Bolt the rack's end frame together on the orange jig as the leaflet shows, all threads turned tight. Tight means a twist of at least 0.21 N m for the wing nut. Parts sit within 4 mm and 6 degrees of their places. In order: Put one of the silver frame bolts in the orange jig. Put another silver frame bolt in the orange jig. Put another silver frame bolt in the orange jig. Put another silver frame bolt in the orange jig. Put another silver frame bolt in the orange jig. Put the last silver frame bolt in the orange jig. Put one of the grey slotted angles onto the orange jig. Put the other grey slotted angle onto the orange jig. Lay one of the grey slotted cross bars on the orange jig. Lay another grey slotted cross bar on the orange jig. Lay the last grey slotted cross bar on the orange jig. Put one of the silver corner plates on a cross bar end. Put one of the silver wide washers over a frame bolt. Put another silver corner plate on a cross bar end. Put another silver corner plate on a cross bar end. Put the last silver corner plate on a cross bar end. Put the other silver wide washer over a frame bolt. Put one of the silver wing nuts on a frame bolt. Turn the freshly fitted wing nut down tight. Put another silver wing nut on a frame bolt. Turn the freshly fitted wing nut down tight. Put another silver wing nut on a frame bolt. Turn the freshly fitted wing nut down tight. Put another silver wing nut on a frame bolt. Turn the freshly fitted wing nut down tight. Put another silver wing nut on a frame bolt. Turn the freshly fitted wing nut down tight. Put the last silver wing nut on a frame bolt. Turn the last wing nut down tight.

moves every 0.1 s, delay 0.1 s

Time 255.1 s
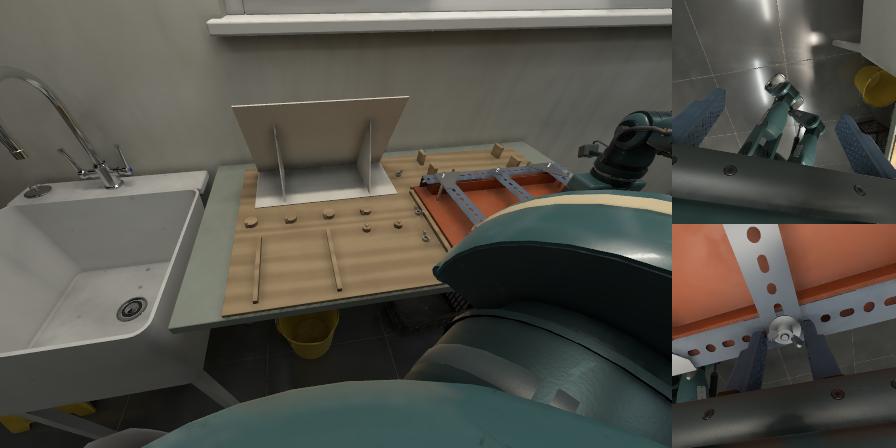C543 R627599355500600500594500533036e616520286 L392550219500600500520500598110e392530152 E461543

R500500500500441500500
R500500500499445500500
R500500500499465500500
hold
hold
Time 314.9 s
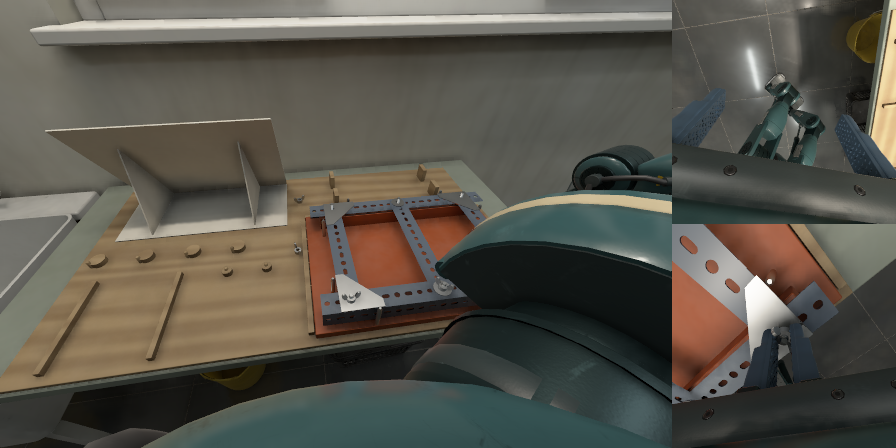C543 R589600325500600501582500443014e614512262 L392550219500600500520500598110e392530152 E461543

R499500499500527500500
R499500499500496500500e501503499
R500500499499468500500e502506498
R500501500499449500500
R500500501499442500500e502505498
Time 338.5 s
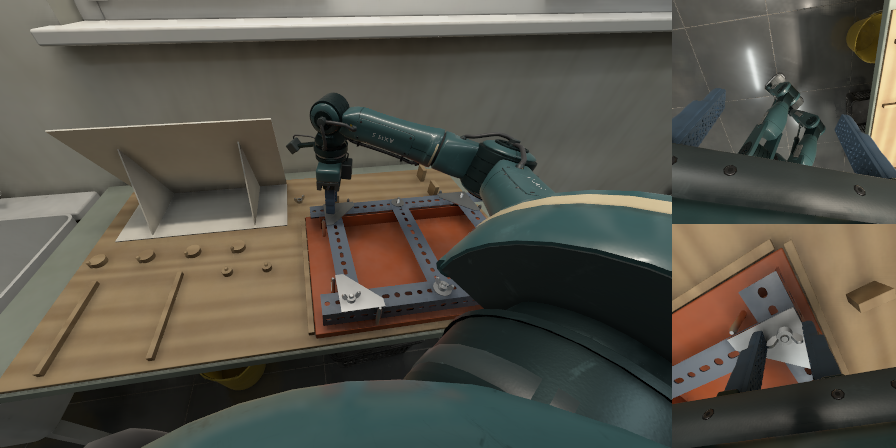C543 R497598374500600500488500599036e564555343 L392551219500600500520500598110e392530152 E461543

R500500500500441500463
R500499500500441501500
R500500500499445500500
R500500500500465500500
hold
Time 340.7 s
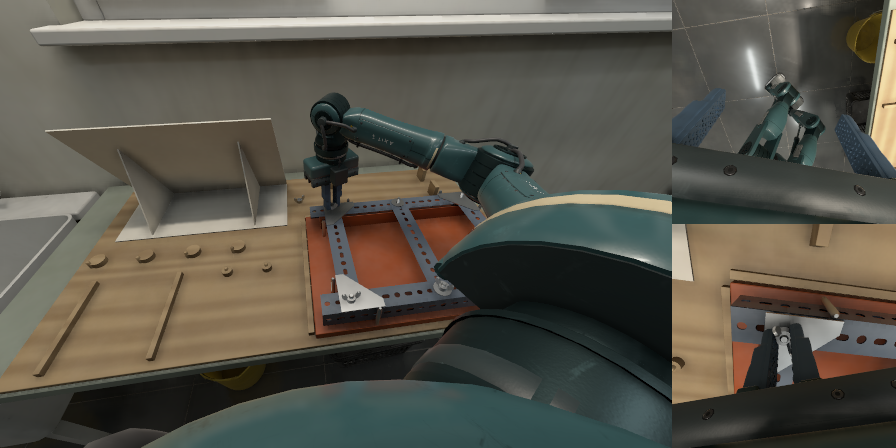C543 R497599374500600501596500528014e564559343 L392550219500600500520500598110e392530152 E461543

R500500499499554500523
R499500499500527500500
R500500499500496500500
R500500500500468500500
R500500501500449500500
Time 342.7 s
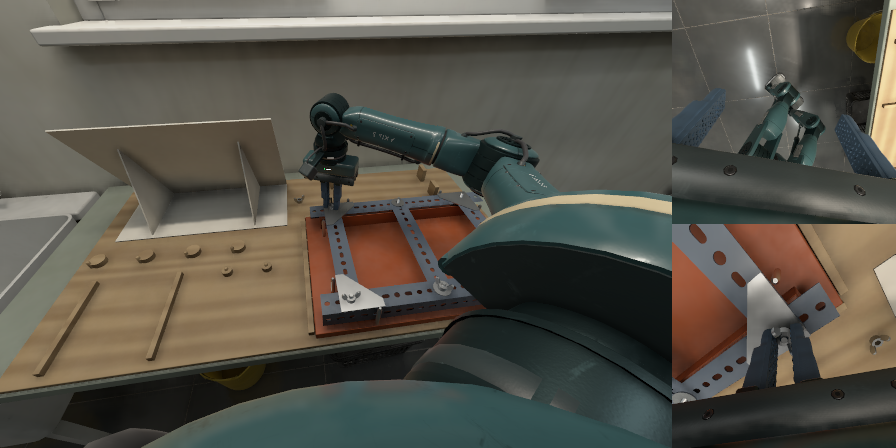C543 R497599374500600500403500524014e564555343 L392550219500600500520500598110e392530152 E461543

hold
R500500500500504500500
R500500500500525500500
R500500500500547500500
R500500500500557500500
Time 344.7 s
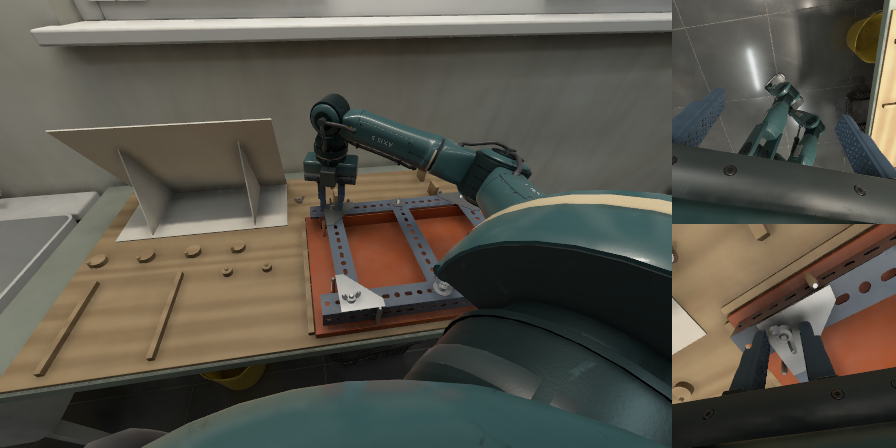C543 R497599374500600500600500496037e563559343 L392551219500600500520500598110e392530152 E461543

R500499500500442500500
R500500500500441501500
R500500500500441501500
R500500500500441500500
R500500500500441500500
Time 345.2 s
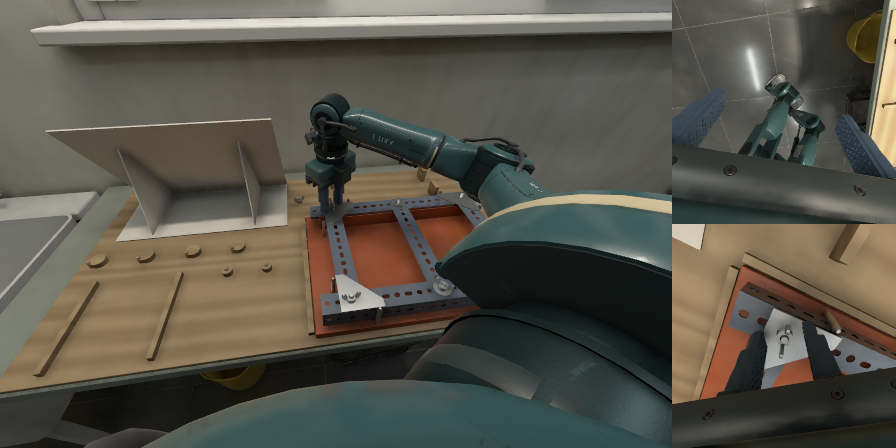C543 R497599374500600500550500587037e564557343 L392551219500600500520500598110e392530152 E461543

R500500500500441500500
R500500500500441500500
R500500500500441501500
R500500500500441501500
R500500500500441500463
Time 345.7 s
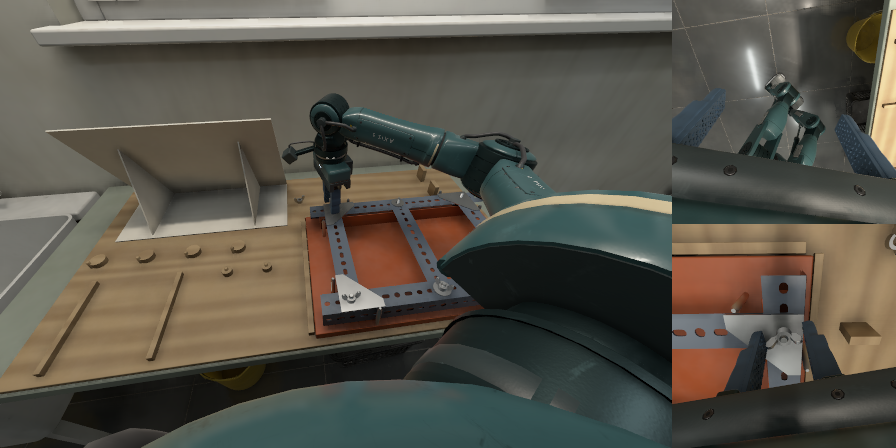C543 R497599374500600500444500583037e565555343 L392551219500600500520500598110e392530152 E461543

R500500500500441500500
R500500500500445500500
R500500501500465500500
hold
hold
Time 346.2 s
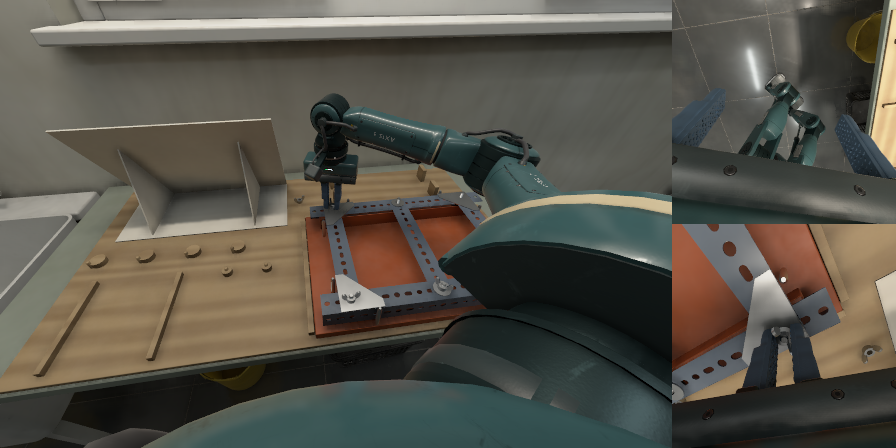C543 R497599374500600500401500510014e565554343 L392551219500600500520500598110e392530152 E461543

hold
R499500500500525500500
R500500500500550500500
R500500500500558500500
R500500500500559500500
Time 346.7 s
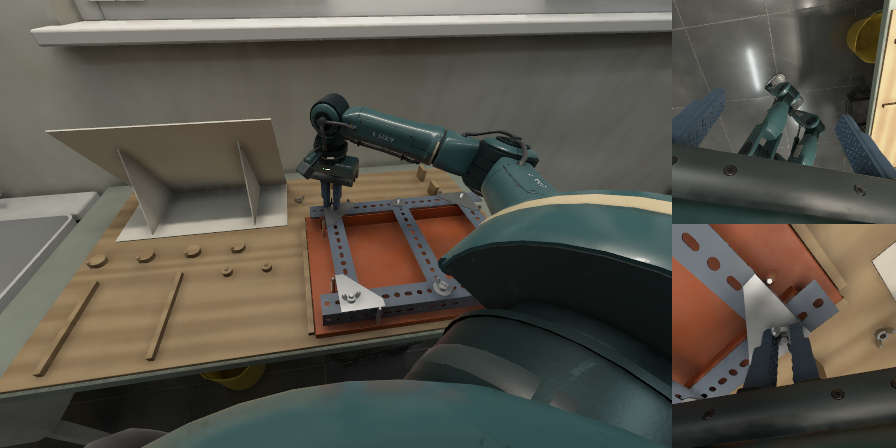C543 R497599374500600500417500555014e564555343 L392551219500600500520500598110e392530152 E461543

R500500500500559500500
R500500500500559500500
R500500500500559499500
R500500499500560499500
R500500499500560500500
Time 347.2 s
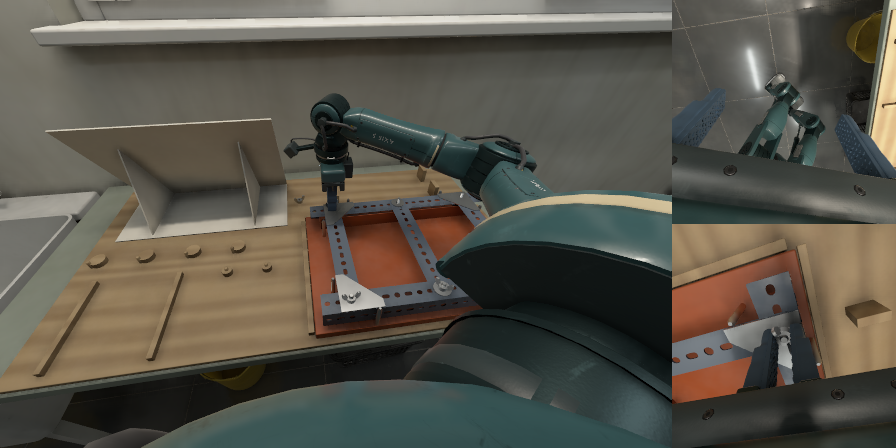C543 R497599374500600500513500599014e564557343 L392551219500600500520500598110e392530152 E461543

R500500499500559500500e500500500
R500500499499559500500
R500500499499559500500
R500500499500559500500
R500500499500554499523
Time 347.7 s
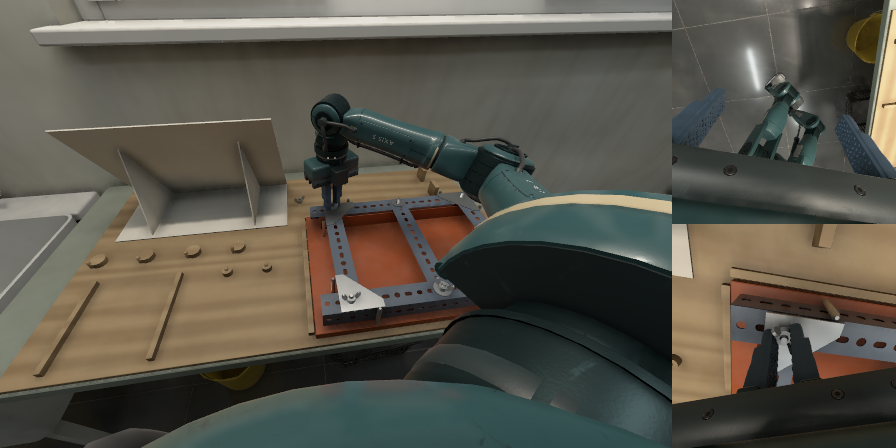C543 R497599374500600500595500531014e564558343 L392551219500600500520500598110e392530152 E461543

R500500499499527500500
R499500499499496500500
R500500500500468500500
R500500500500449500500
R500500500500442500500
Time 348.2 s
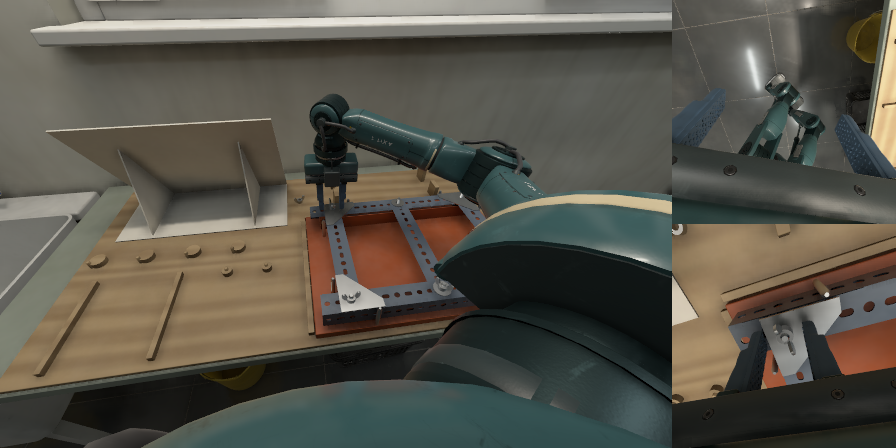C543 R497599374500600500596500528037e564558343 L392551219500600500520500598110e392530152 E461543

R500500500500441501500
R500500500500441501500
R500500500500441500500
R500500500500440500500
R500500501500441500500
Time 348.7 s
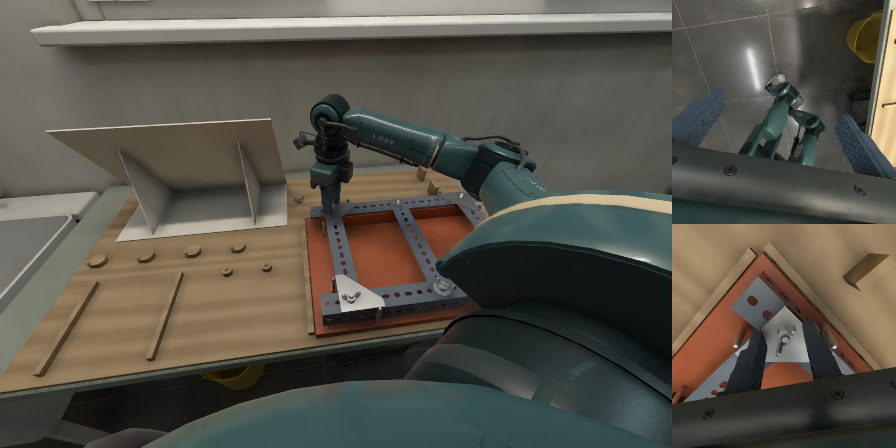C543 R497599374500600500517500599037e564556343 L392551219500600500520500598110e392530152 E461543

R500500501500441500500
R500500500500441500500
R500500500500441500500
R500500500500441501463
R500500500500441500500
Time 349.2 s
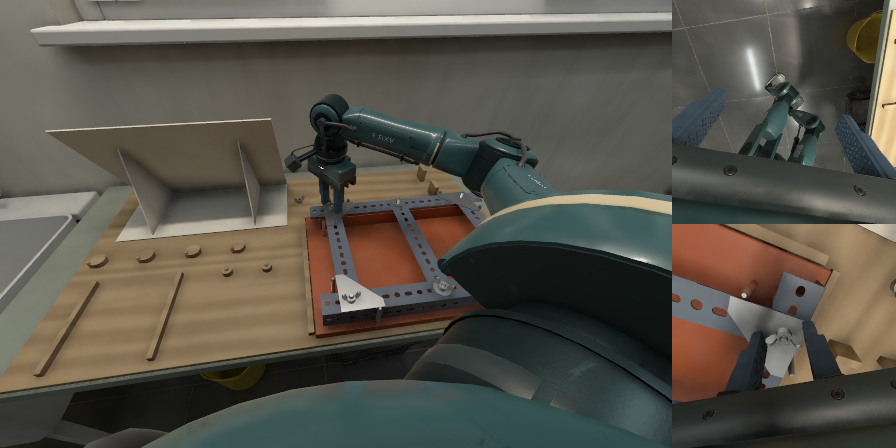C543 R497599374500600500419500558036e565555343 L392551219500600500520500598110e392530152 E461543

R500500500500445500500
R499500500500466500500
R500500500500488500500
hold
hold
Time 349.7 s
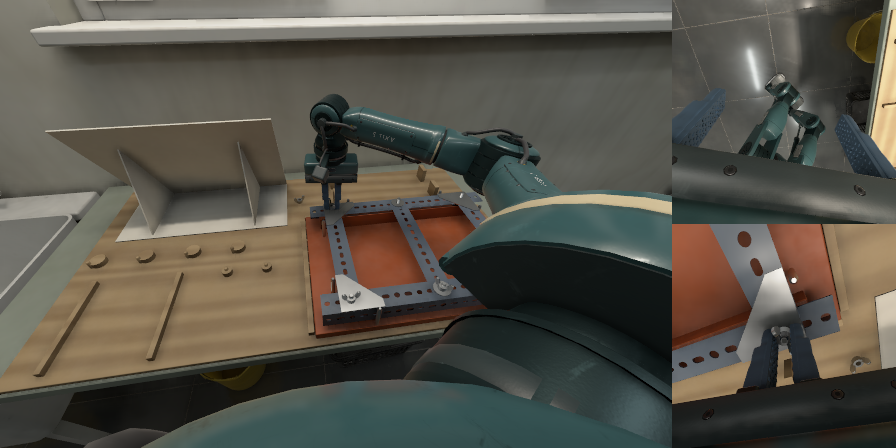C543 R497599374500600500400500497014e565554343 L392551219500600500520500598110e392530152 E461543

R499500500500525500500
R499500500500550500500
R500500500500558500500
R500500500500559500500
R500500500500560500500
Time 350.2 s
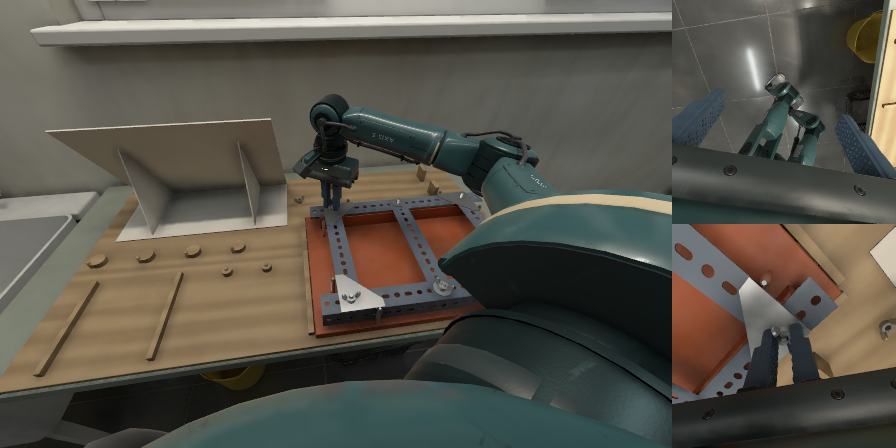C543 R497599374500600500422500563014e564555343 L392551219500600500520500598110e392530152 E461543

R500500500500560500500
R500500500500559500500
R500500499500559500500
R500500499500559500500
R500500499500559500500
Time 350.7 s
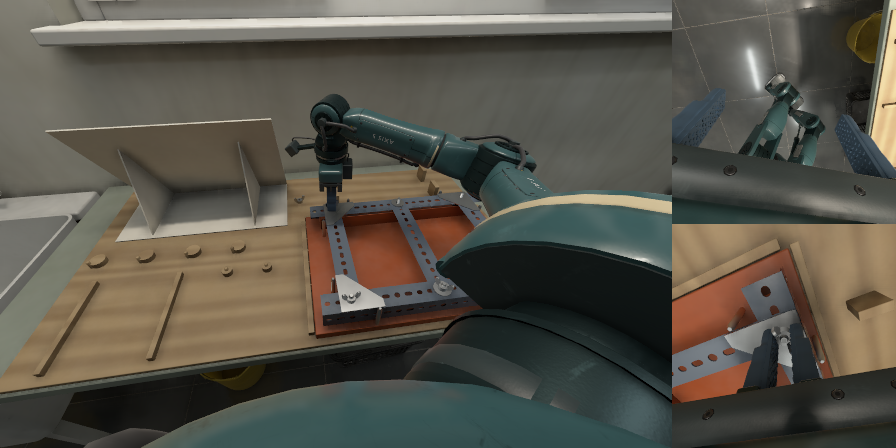C543 R497599374500600500523500597014e564557343 L392551219500600500520500598110e392530152 E461543

R500500499499559500500
R500500499499559500500e498500501
R500500499499560499500
R500500499500554499523
R500500499500527500500
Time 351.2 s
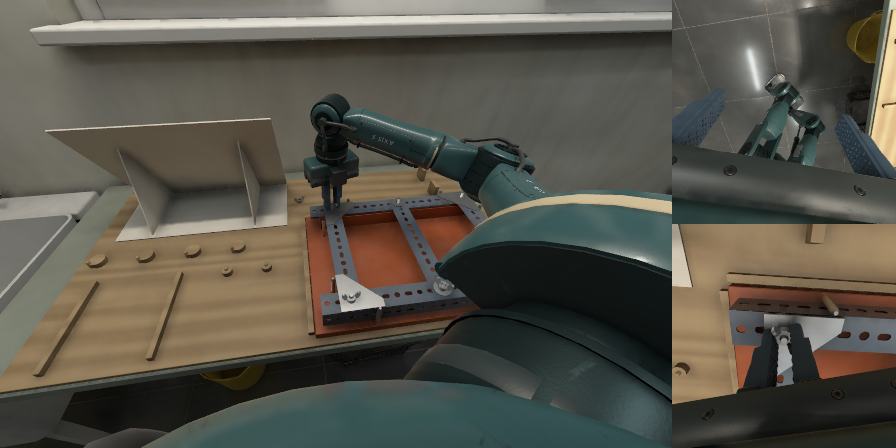C543 R497599374500600500597500522014e564558343 L392550219500600500520500598110e392530152 E461543

R500500500500496500500
R500500500500468500500
R499500500500449500500
R500500500500442500500
R500500500499441500500
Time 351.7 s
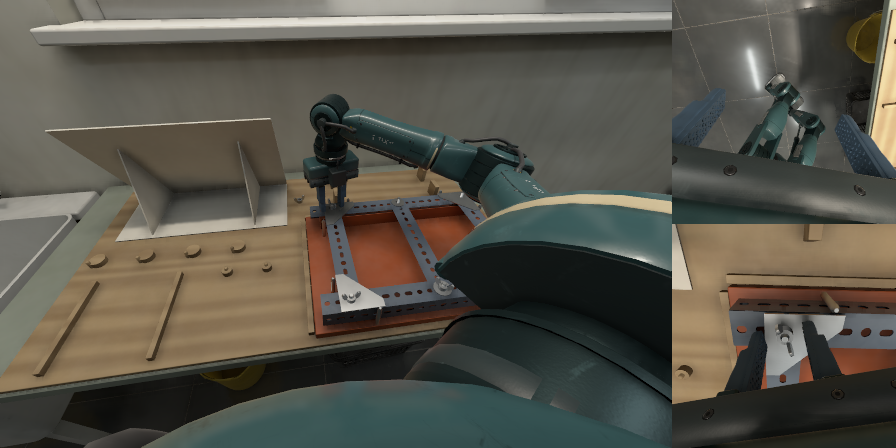C543 R497599374500600500581500559037e564557343 L392550219500600500520500598110e392530152 E461543

R500500500499441500500
R500500500500441501500
R500500501500441501500
R500500500500441500500
R500500500500441500500
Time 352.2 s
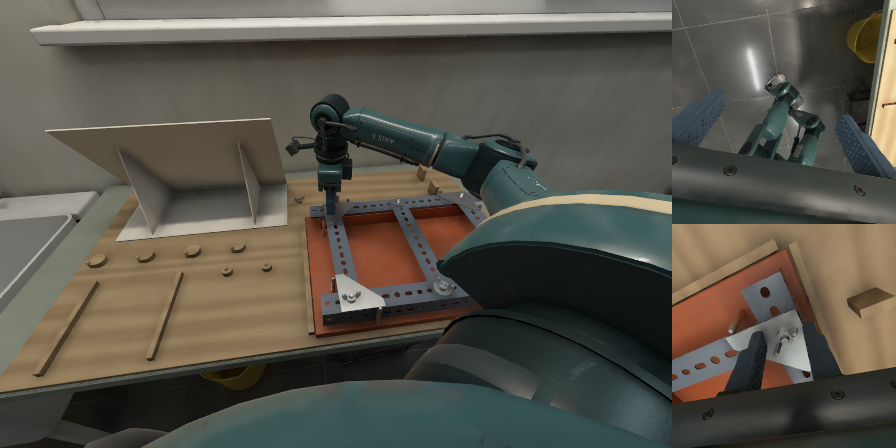C543 R497599374500600500482500598037e564556343 L392550219500600500520500598110e392530152 E461543

R500500500500440501500
R500500500500441501500
R500500500500441500463
R500500500500441500500
R500500500500445500500
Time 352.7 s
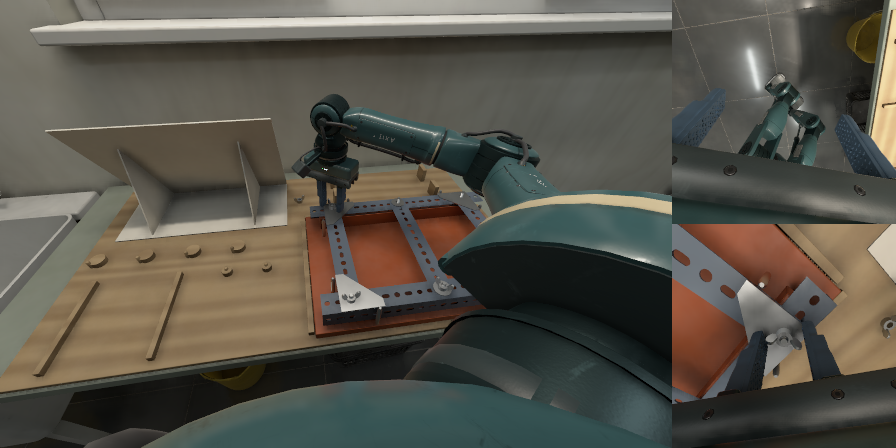C543 R497599374500600500404500527027e565554343 L392550219500600500520500598110e392530152 E461543

R499500501500465500500
hold
hold
R500500500500500501500
hold
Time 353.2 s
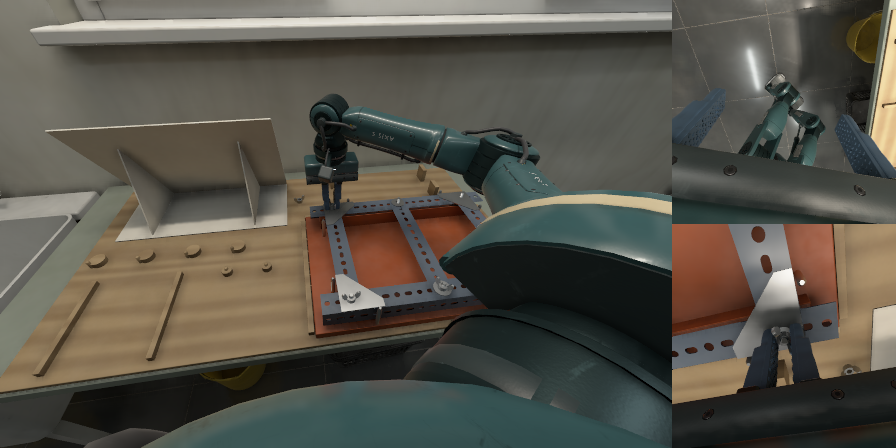C543 R497599374501600500401500485014e565554344 L392550219500600500520500598110e392530152 E461543

hold
R499500500500525500500
R499500500500550500500
R499500500500558500500
R500500500500559500500
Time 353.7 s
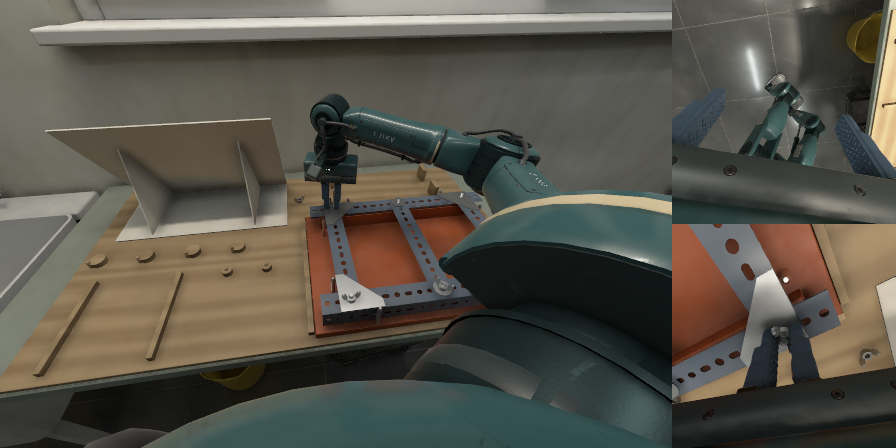C543 R497599374500600500405500532014e564555343 L392550219500600500520500598110e392530152 E461543

R500500500500560500500
R500500500500559500500
R500500500500559499500
R500500500500559499500
R500500500500559500500
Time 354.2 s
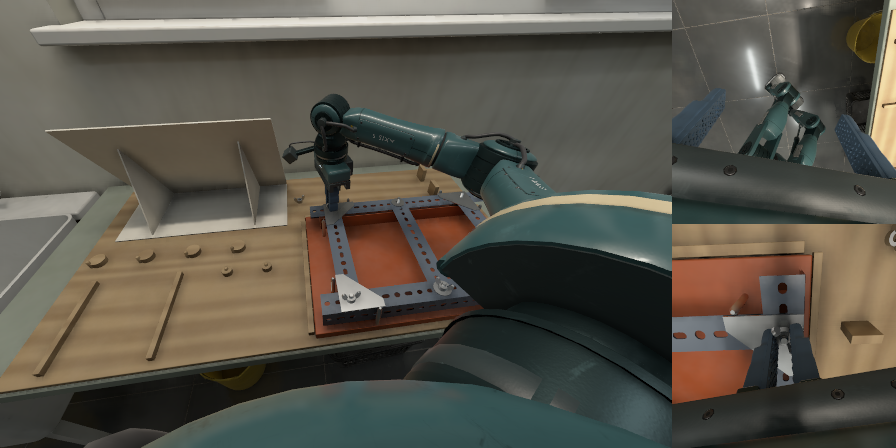C543 R497599374500600500488500599014e564556343 L392550219500600500520500598110e392530152 E461543

R500500499500559500500
R500500499500559500500
R500500499500560500500e500500500
R500500499499560500500
R500500499499559500500
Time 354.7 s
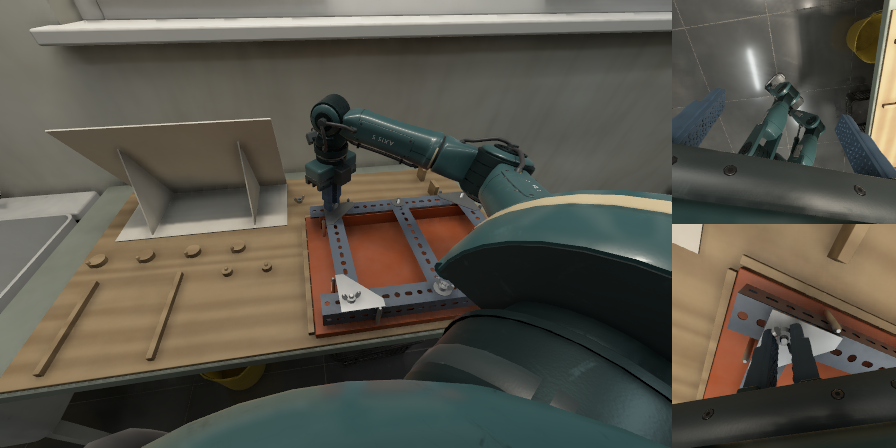C543 R497599374500600501584500554014e564558343 L392550219500600500520500598110e392530152 E461543

R500500499499559499500
R500500499500554499523
R499500499500527500500
R500500499500495500500
R500500500500468500500
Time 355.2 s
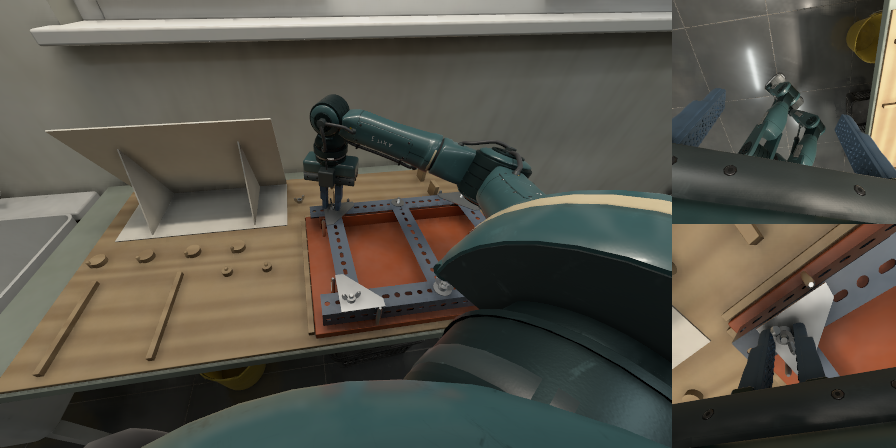C543 R497599374500600500598500479029e564559343 L392550219500600500520500598110e392530152 E461543

R500500501500450500500
R500500500499442500500
R500500500499441500500
R500500500500441501500
R500500500500441501500
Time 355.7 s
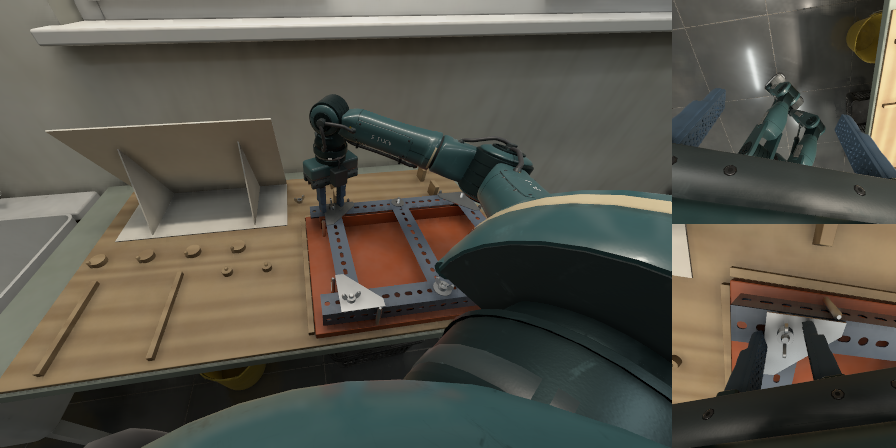C543 R497599374500600500573500568037e564557343 L392550219500600500520500598110e392530152 E461543

R500500500500440500500
R500500500500440500500
R500500500500441501500
R500500500500441501500
R500500500500441500500
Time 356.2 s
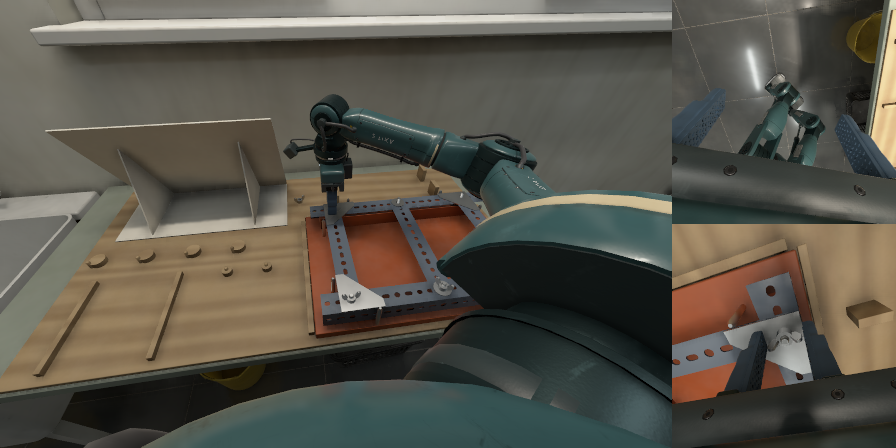C543 R497599374500600500470500595037e564555343 L392550219500600500520500598110e392530152 E461543

R500500500500441500463
R500500500500441500500
R501500500500445500500
R500500500500466500500
R500500500500488500500
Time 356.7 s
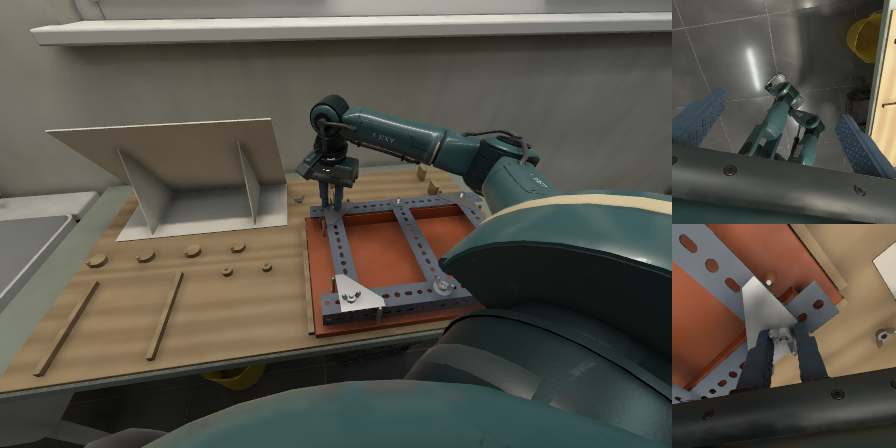C543 R497599374500600500402500521015e565554343 L392550219500600500520500598110e392530152 E461543

hold
hold
hold
hold
R500500500500523500500
R500500500500546500500
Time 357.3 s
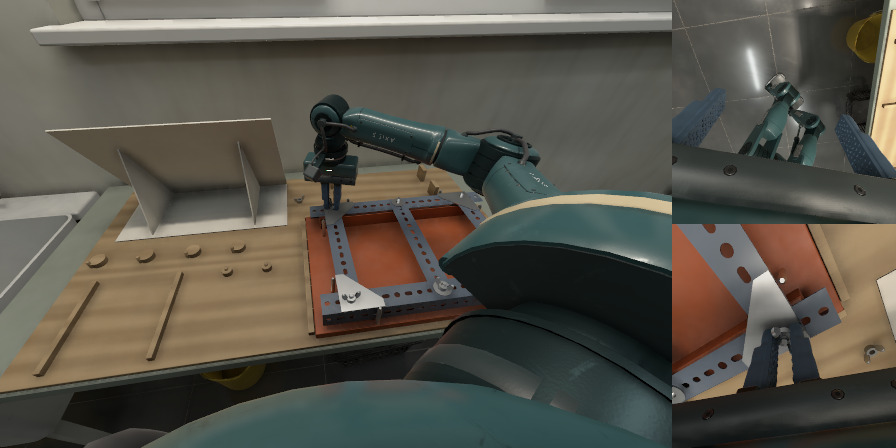C543 R497599374500600500405500530014e565554343 L392550219500600500520500598110e392530152 E461543

R500500500500554500500
R500500500500555500500
R500500500500555500500
R500500500500554500500
R500500500500554500500
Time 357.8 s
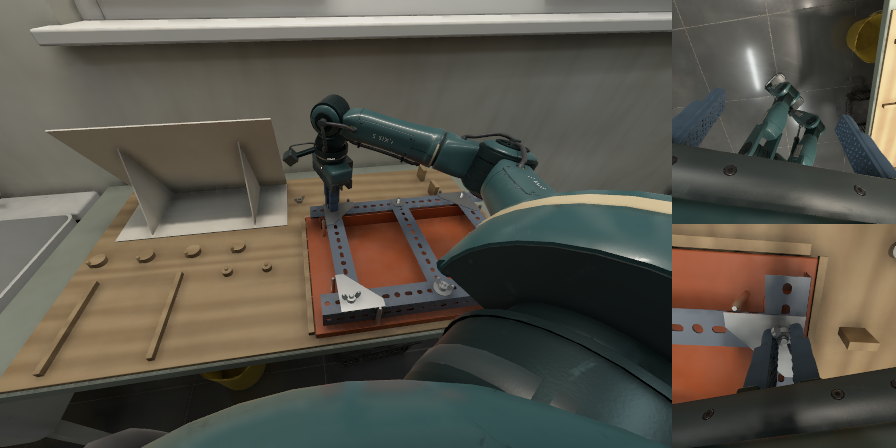C543 R497599374500600500477500597014e564556343 L392550219500600500520500598110e392530152 E461543

R500500500500555499500
R500500499500555499500
R500500499500554500500
R500500499500554500500
R500500499499555500500
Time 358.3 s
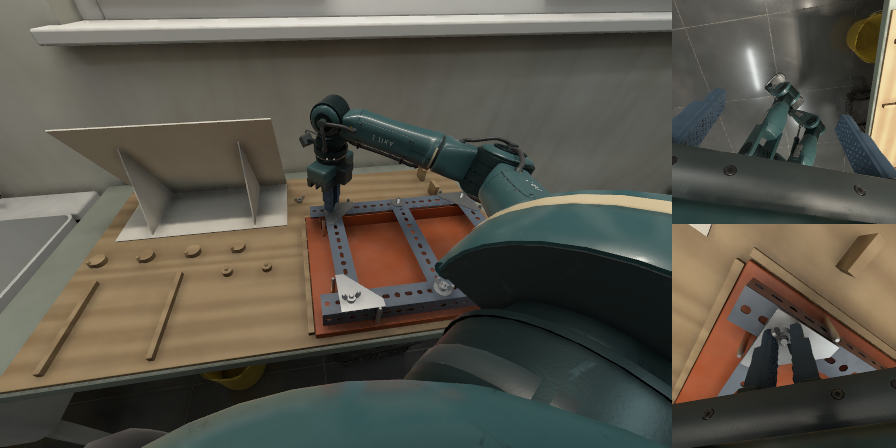C543 R497599374500600501572500570014e564558343 L392550219500600500520500598110e392530152 E461543

R500500499499555500500e500500500
R500500499500554500500
R500500499500554500500
R500500499499554500500
R499500499499555500500
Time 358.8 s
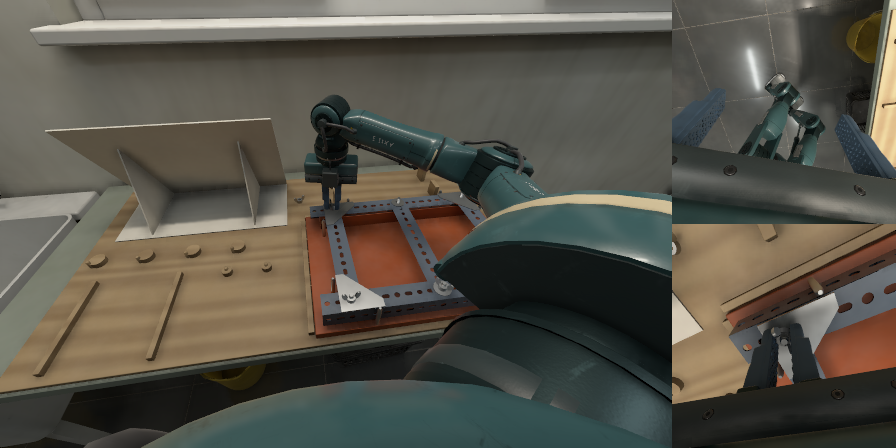C543 R497599374500600500597500474014e564559342 L392550219500600500520500598110e392530152 E461543

R499500499499554500500
R499500499499547500500
R499500499500539500500
R499500499500532500500
R499500499500524500500
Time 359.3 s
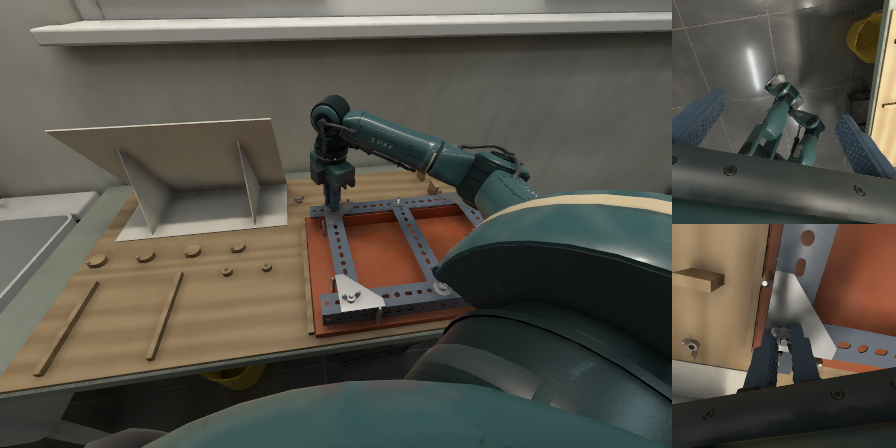C543 R497599374500600501547500412014e563561342 L392550219500600500520500598110e392530152 E461543

R499500499499514500500
hold
hold
R499500499500514500500
R499500499500527500500
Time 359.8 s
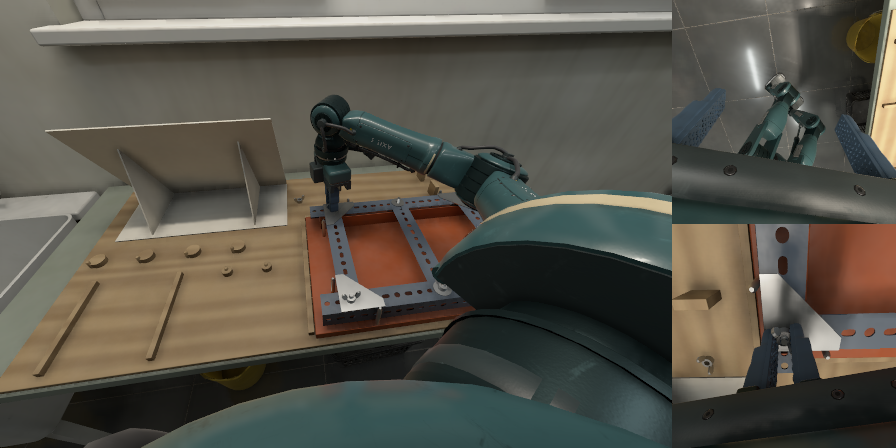C543 R497599374500600500528500404014e563561342 L392550219500600500520500598110e392530152 E461543

R499500499500532500500
R499500499500531501500
R499500500500520501500
hold
R499500500499502500500
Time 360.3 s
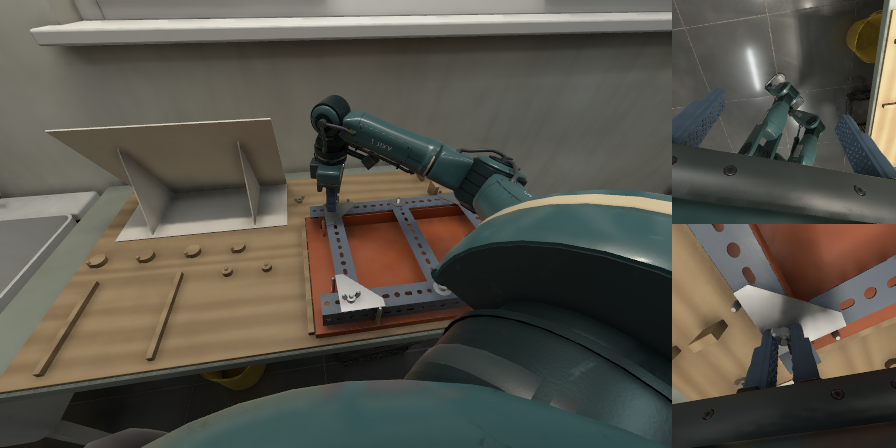C543 R497600374500600501488501401014e563562342 L392550219500600500520500598110e392530152 E461543

hold
hold
R499500500500493500523
R499500500500483500500
R500500500500466500500
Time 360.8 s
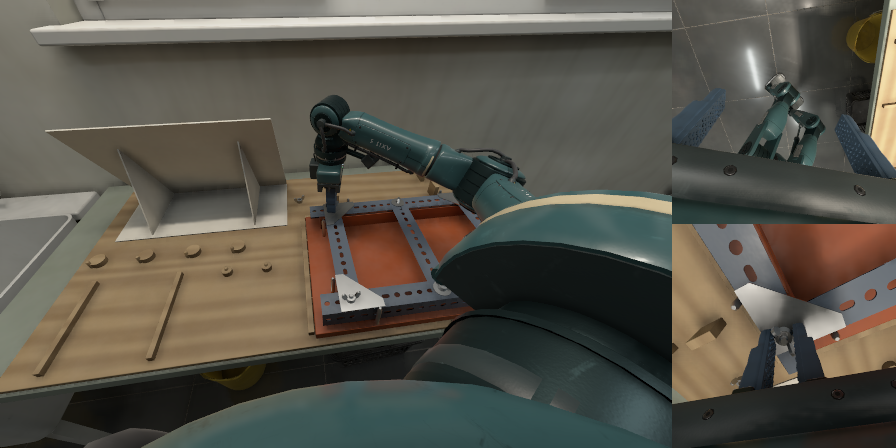C543 R497600374500600500500500400028e562562342 L392550219500600500520500598110e392530152 E461543

R500500500500450501500
R500500500500443501500
R500500500500441500500
R500500500500441500500
R500500500500441500500
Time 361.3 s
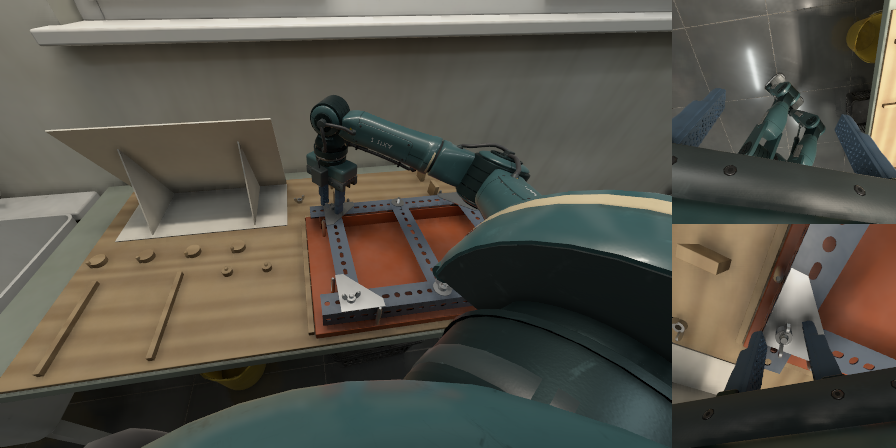C543 R497600374500600500586500449037e563560343 L392550219500600500520500598110e392530152 E461543

R501500500500441500500
R500500500500441500500
R500500500500441500500
R500500500500441501500
R500500500500440501500
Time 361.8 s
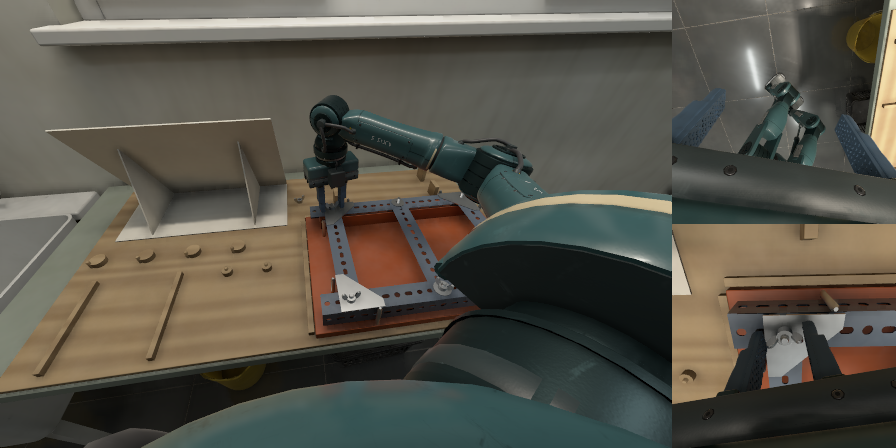C543 R497600374500600500583500555037e564558343 L392550219500600500520500598110e392530152 E461543

R500500500500440500463
R500500500500441500500
R500500500500445500500
R500500500500466500500
R500499500500488500500
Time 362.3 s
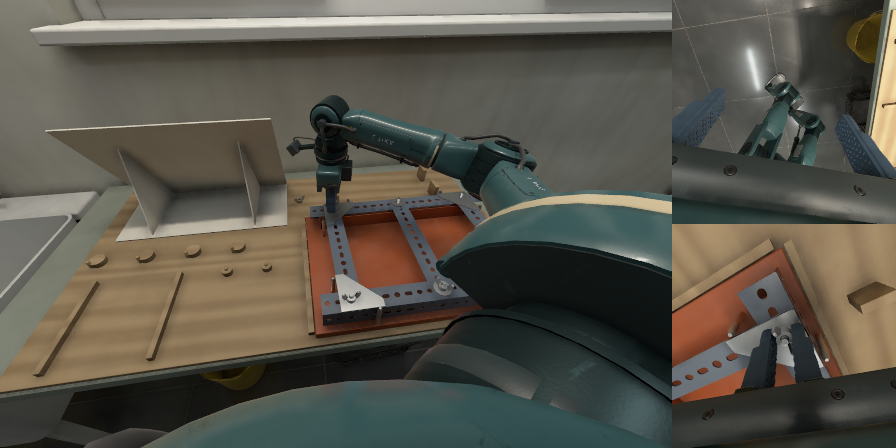C543 R497600374500600500502500600014e564556343 L392550219500600500520500598110e392530152 E461543

hold
hold
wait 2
R500500500500519500500
R500500500500537500500
R500500500500544500500
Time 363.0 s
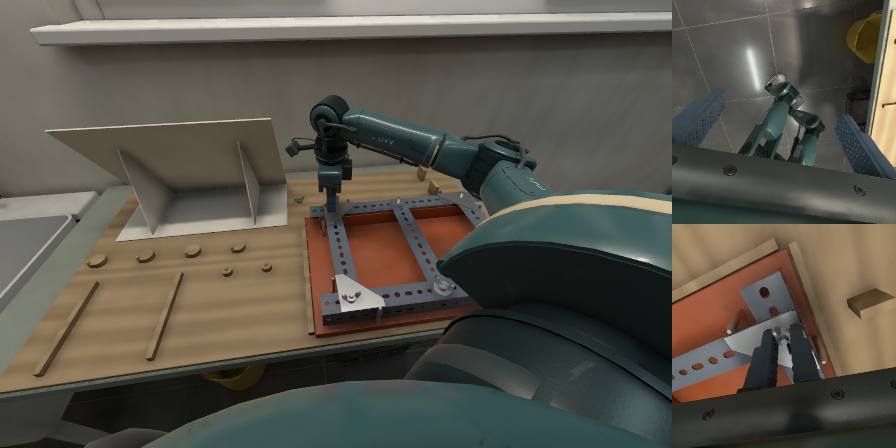C543 R497600374500600500519500598014e564557343 L392550219500600500520500598110e392530152 E461543

R500500499500543500500
R500500499500533500500
R500500499500523500500
R500500499500518500500
R500500499500516500500
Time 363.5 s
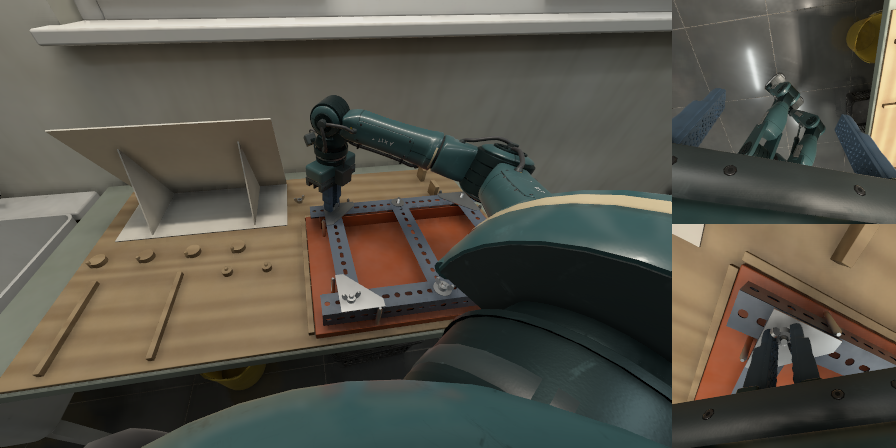C543 R497600374500600500570500571014e564558343 L392550219500600500520500598110e392530152 E461543

R499500499499516500500
R499500499499516500500
R500500499500517500500
R500500500500499500500
hold
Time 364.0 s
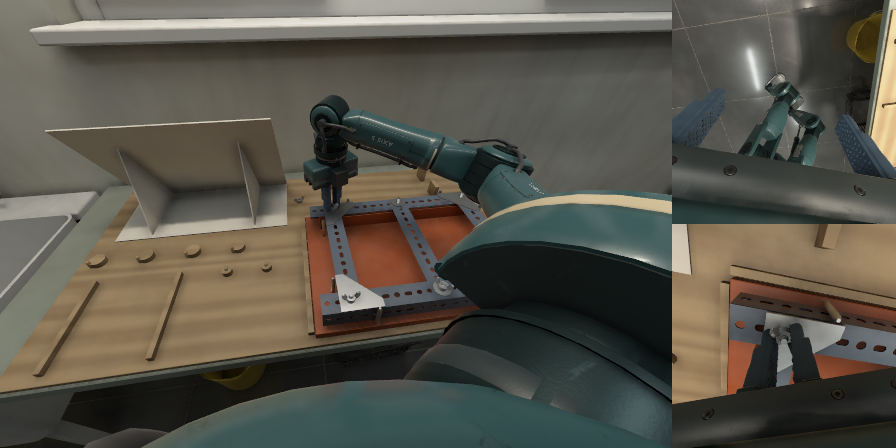C543 R497600374500600500586500552014e564558343 L392550219500600500520500598110e392530152 E461543

R500500500500497500500
hold
hold
R500500500500500500514
hold
hold
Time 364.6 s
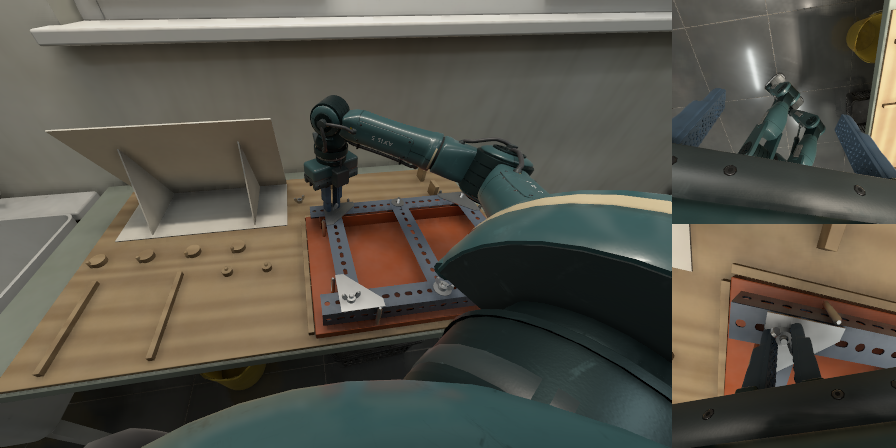C543 R497600374500600500582500557024e564558343 L392550219500600500520500598110e392530152 E461543

hold
hold
hold
R498495502501500501500
R494490506503500502514
R487492514507501504500
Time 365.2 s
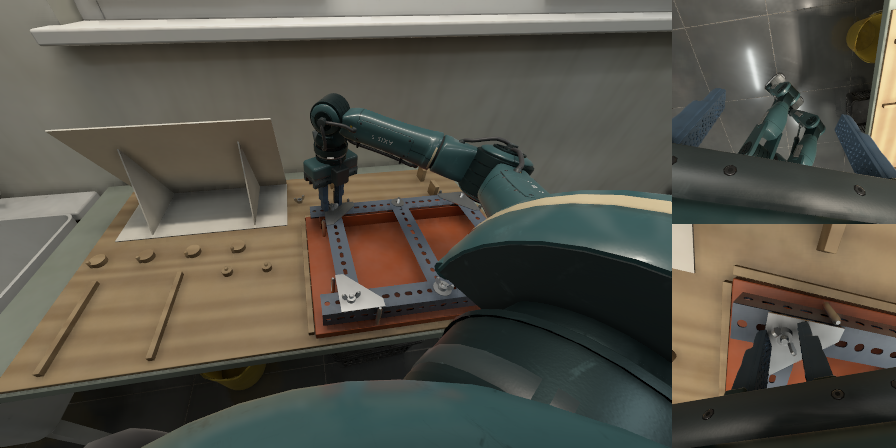C543 R496598376499600502582500557033e563557343 L392550219500600500520500598110e392530152 E461543

R480497523510501507500
R475502529513501509500
R473505530514501510500
R473508531515501510500
R473509531515501509500
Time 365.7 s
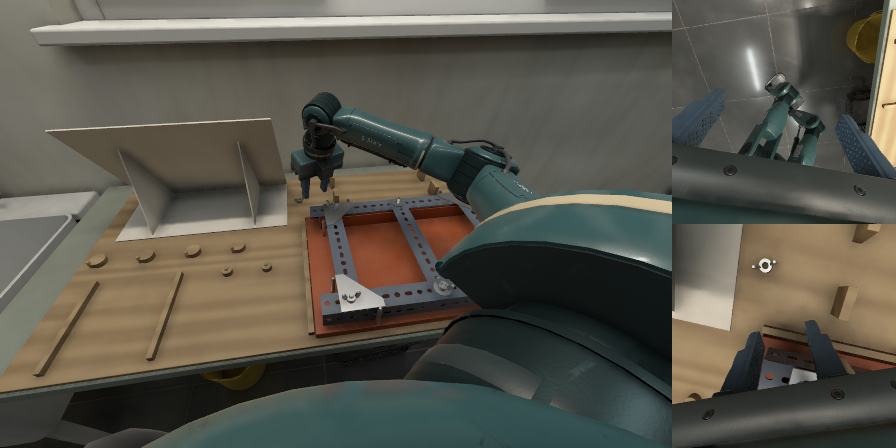C543 R483598390483595525583500555042e558560344 L392550219500600500520500598110e392530152 E461543

R475511529514501509500
R477512525513501508500
R484512518510501506500
R491510510506500504500
R497506505
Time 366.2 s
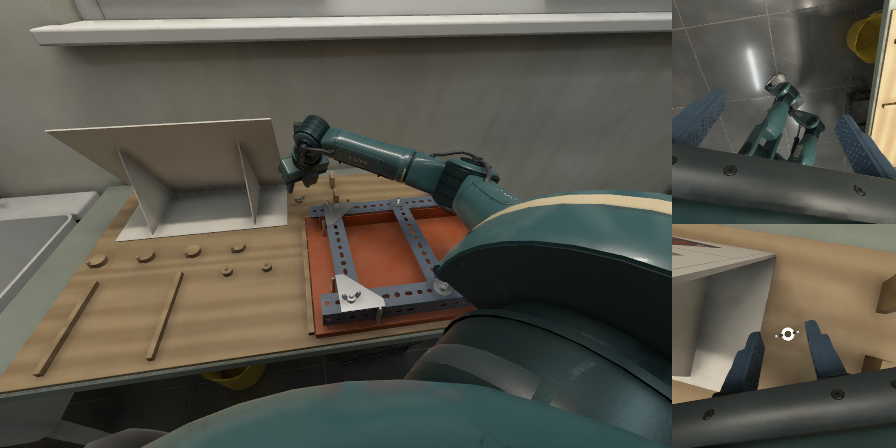C543 R472604402472586543584500554042e554564343 L392550219500600500520500598110e392530152 E461543

hold
hold
hold
R500504500500501500500
R500509500
R499514500500501500500
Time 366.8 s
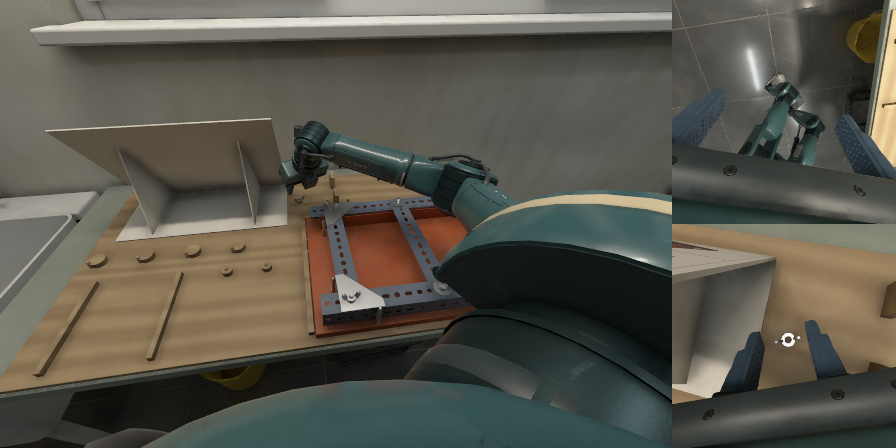C543 R472607402472585544585500553042e554565343 L392550219500600500520500598110e392530152 E461543

R500517500
R500515500
R500510500
R500505500
hold
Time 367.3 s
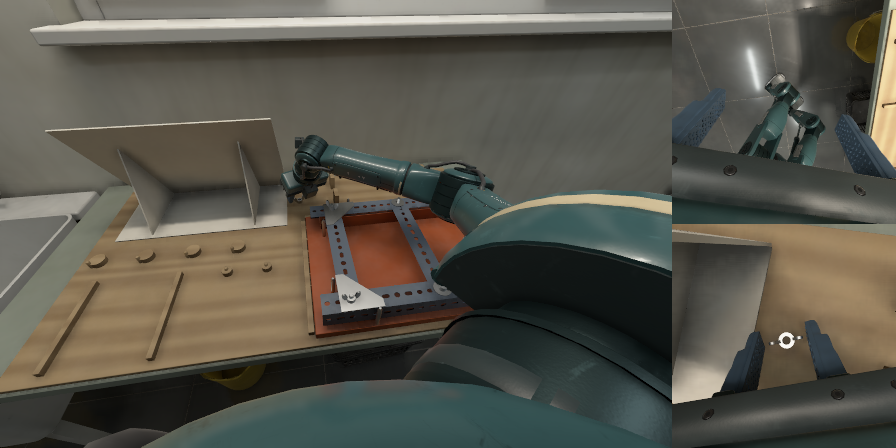C543 R472613402472585544585500553042e553568342 L392550219500600500520500598110e392530152 E461543

hold
R500500500500500500460
R500500500500500500460
R500500500500500500460
hold
hold
